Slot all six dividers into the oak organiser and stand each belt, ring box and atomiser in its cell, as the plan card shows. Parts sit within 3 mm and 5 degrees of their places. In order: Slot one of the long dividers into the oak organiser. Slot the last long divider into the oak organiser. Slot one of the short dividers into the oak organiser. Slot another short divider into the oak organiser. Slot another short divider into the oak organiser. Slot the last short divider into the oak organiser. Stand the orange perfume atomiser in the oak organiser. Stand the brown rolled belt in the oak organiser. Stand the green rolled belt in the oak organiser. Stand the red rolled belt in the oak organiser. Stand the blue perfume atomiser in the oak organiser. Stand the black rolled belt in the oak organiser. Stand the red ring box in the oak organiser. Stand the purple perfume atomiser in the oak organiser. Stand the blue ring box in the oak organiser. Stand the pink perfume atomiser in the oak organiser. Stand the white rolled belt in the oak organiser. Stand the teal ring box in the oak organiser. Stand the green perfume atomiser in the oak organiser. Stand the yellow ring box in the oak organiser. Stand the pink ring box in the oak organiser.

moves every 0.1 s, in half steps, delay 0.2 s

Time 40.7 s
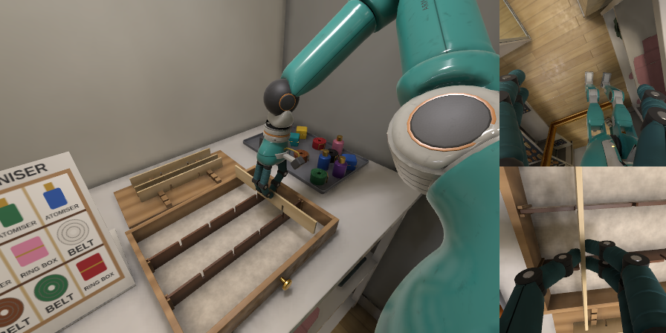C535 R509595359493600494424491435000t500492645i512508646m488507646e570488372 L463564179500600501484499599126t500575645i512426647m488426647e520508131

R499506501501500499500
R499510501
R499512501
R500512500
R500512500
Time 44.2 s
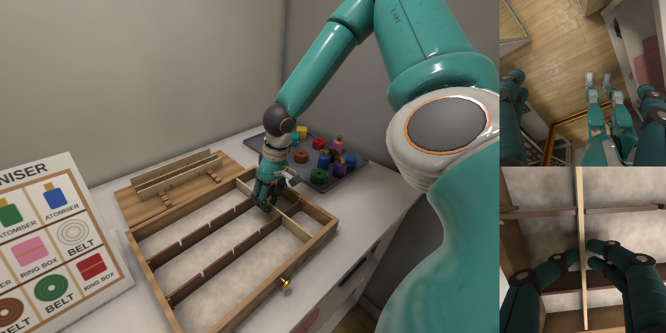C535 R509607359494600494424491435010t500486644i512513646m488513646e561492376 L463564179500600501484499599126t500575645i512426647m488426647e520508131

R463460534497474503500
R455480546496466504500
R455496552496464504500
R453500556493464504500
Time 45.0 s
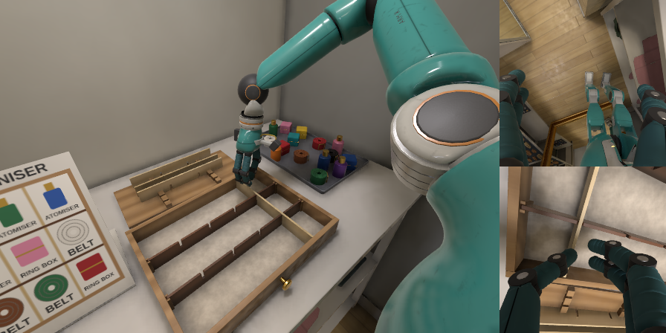C535 R494596374494599485454484412012t500485645i512514646m488514646e561497379 L463564179500600501484499599126t500575645i512426647m488426647e520508131

R444500545497464503500
R443500541499462501500
R440500535500462500500
R439500531503462500500
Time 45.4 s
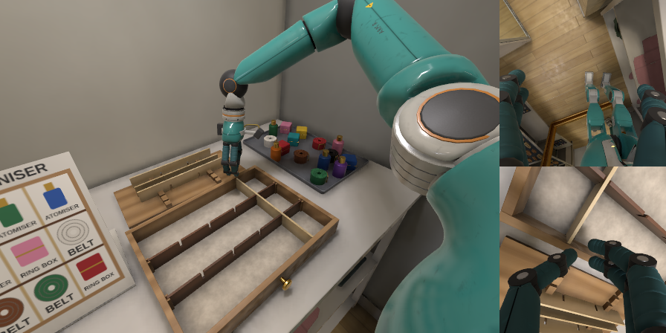C535 R483596384496598480480480404012t500485645i512514646m488514646e550503381 L463564179500600501484499599126t500575645i512426647m488426647e520508131

R435500526506464500500
R434500522507464502500
R433500518508464503500
R433500515510464502500
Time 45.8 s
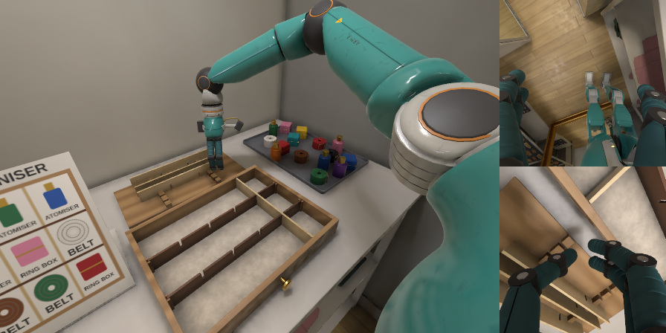C535 R471596390501598480504480402012t500485645i512514646m488514646e535509381 L463564179500600501484499599126t500575645i512426647m488426647e520508131

R431500514510464502500
R430500512510464505500
R433500512510464505500
R436502515508466503500
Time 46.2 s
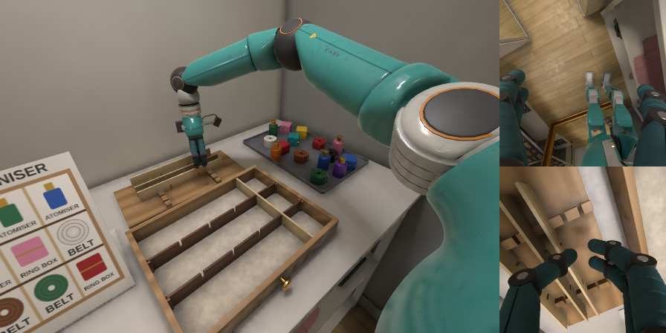C535 R455596394505599487534486407012t500485645i512514646m488514646e520516378 L463564179500600501484499599126t500575645i512426647m488426647e520508131

R444502516506470503500
R457500515506476503500
R474498510503486503500
R490500504501494501500
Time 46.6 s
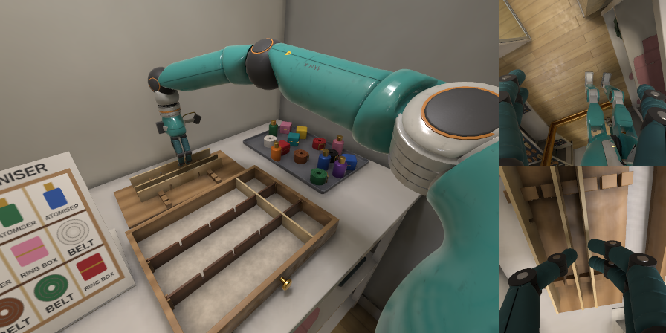C535 R441596397504600493556491418012t500485645i512514646m488514646e506524371 L463564179500600501484499599126t500575645i512426647m488426647e520508131

hold
hold
R499500501
hold
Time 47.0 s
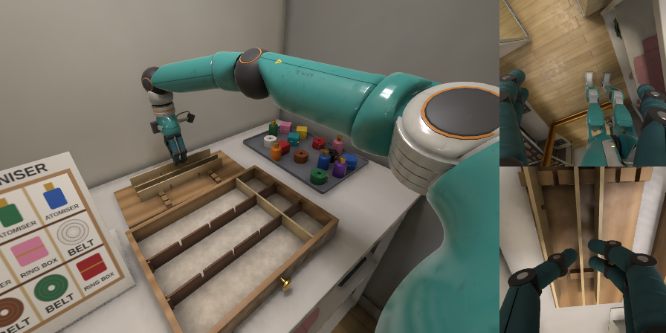C535 R438596398504600494562493422012t500485645i512514646m488514646e502526368 L463564179500600501484499599126t500575645i512426647m488426647e520508131

hold
R500514500
R500530500
R500540500e488518492
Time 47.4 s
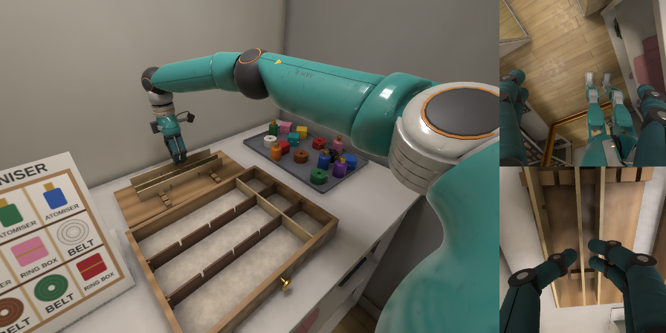C535 R438596398504600494562493422012t500485645i512514646m488514646e502526367 L463564179500600501484499599126t500575645i512426647m488426647e520508131

R500538500
R497530500
R500526500
R500514500
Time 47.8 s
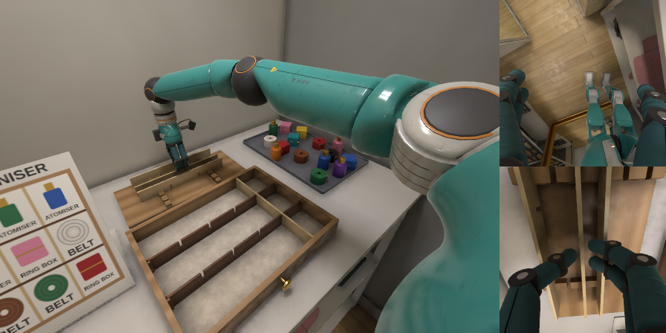C535 R438603398504600494562493422012t500485645i512514646m488514646e500530366 L463564179499600501484499599126t500575645i512426647m488426647e521508131

hold
hold
Rt500505500i500496500m500496500
hold
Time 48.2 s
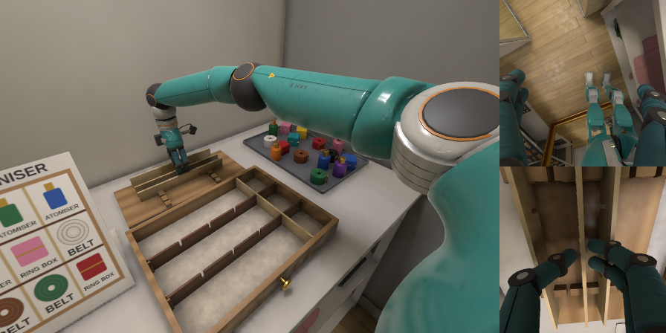C535 R438607398504600494562493421012t500485645i512514646m488514646e500532366 L463564179500600501484499599126t500575645i512426647m488426647e520508131

R500502500t500505500i500496500m500496500
Rt500505500i500496500m500496500
Rt500503500i500496500m500496500
Rt500501499i500499500m500499500
